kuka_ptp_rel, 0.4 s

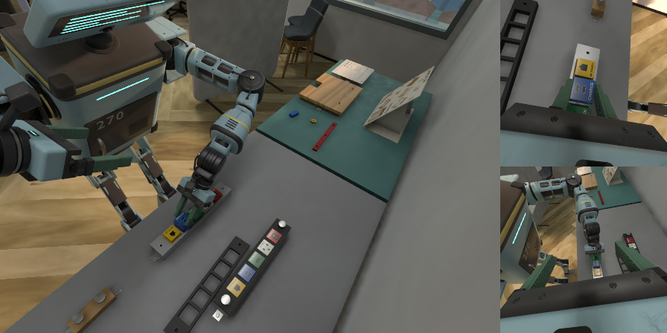R joints 96 50 -26 102 -54 95 -29, 423 -211 466, -4 83 -55, 100 7 3, 110. L joints 107 19 -107 98 -87 33 -16, 448 -85 80, 0 -65 -76, -100 0 1, 38. Torso joints 441. Base. Camera 811 -338 805, -34 58 -74, 80 59 10

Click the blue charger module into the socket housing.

R: PTP_REL {A1 -0.61, A2 0.08, A3 -0.07, A4 -0.22, A5 -0.11, A6 -0.02, A7 -0.52}
L: PTP_REL {A1 -2.43, A2 -1.50, A3 -1.77, A4 -3.07, A5 -0.06, A6 -1.56, A7 -1.96}
L: GRIP(28.8)
SET_torso({t1 1.7})
